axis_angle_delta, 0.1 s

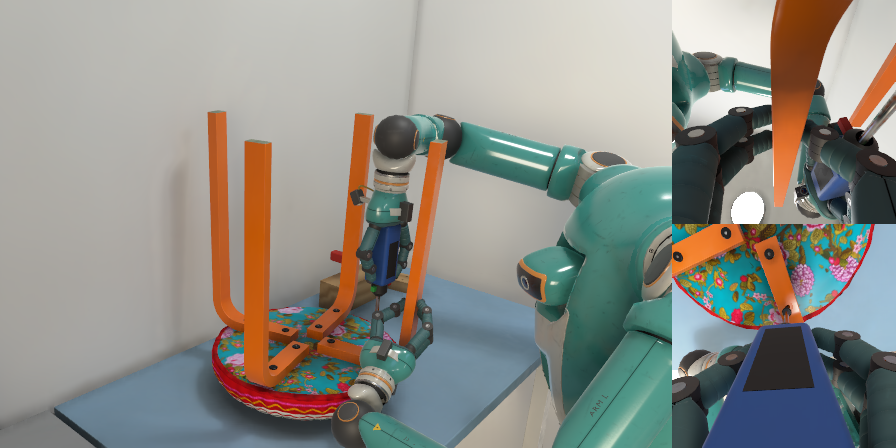R 427 -9 264, 2 2 -100, -54 -84 -3, 36, tips 0 -25 145, 12 27 146, -12 28 147. L 365 11 210, -27 -84 47, 96 -29 4, 13, tips 0 17 145, 12 -13 146, -12 -13 146. Base. Camera 364 1021 663, 13 -95 -30, -98 -16 7

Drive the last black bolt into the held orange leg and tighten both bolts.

right position: 0.1 0.0 0.6; rotation: 0.02 -0.05 -1.00 0.5; gripper: 2.0; thumb: 0.0 2.9 -1.3; index: 0.0 -2.3 -0.7; middle: 0.0 -2.4 -0.8
left position: 0.0 0.0 0.0; rotation: 0.02 -0.01 1.00 0.5; gripper: 0.0; thumb: 0.0 -2.5 -1.1; index: 0.0 2.3 -1.2; middle: 0.0 2.4 -1.2
base: 0.0 0.0 0.0
